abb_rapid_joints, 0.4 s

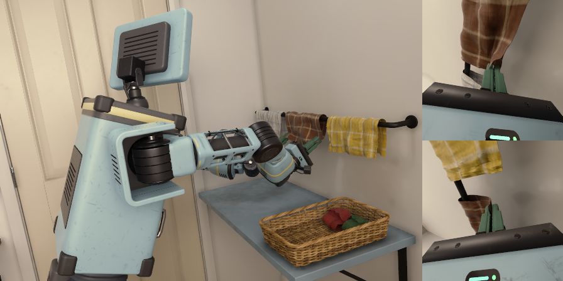R joints 112 -1 -135 60 -14 -85 47, 744 -65 1077, 88 -10 46, 46 -5 -89, 2. L joints 84 21 -76 65 -73 -51 40, 758 134 1070, 87 -11 47, 47 -4 -88, 2. Torso joints 443. Base. Camera -166 -1042 1352, 42 89 -17, 89 -45 -13
T_ROB_R: MoveAbsJ [112.3,-1.0,-134.7,60.0,-14.4,-85.1,47.4], vmax, fine, tool0;
T_ROB_R: g_MoveTo 2.4;
T_ROB_L: MoveAbsJ [83.7,20.8,-76.3,65.2,-73.5,-50.7,40.2], vmax, fine, tool0;
T_ROB_L: g_MoveTo 1.9;
Set_torso [443.4];
Set_base [0.0,0.0,0.0];

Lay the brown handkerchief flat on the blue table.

T_ROB_R: MoveAbsJ [122.5,6.5,-127.9,80.9,-3.2,-83.5,37.2], vmax, fine, tool0;
T_ROB_R: g_MoveTo 4.5;
T_ROB_L: MoveAbsJ [85.2,28.5,-71.4,85.6,-42.6,-47.2,10.4], vmax, fine, tool0;
T_ROB_L: g_MoveTo 5.0;
Set_base [0.0,-0.2,0.0];
